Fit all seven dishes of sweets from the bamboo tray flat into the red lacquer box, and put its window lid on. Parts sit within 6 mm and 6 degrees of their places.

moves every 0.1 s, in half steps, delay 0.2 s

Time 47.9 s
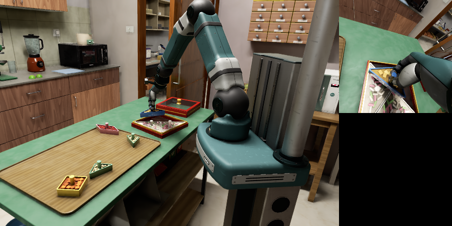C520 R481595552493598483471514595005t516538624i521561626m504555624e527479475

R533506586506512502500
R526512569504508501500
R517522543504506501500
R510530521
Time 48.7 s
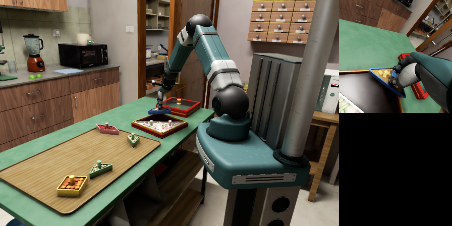C520 R490601576490599489481509598005t516538624i521561626m504555624e529491490

hold
hold
R501502498500502500500
R501506498501502503500
R501512498
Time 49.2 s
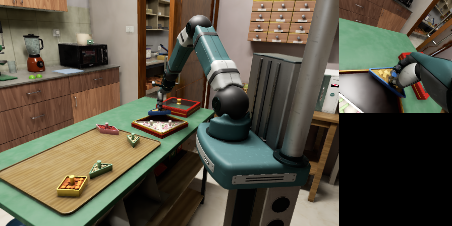C520 R490602576490599489481509598005t516538624i521561626m504555624e529492491

R501514498502502501500
R500516500
R500516500
R499516502
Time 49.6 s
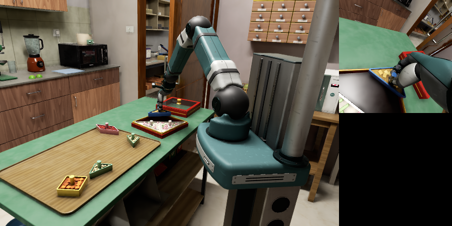C520 R490605576488599490483508598005t516538624i521561626m504555624e528493491

R501516503
R501514506
R500512507
R500510507
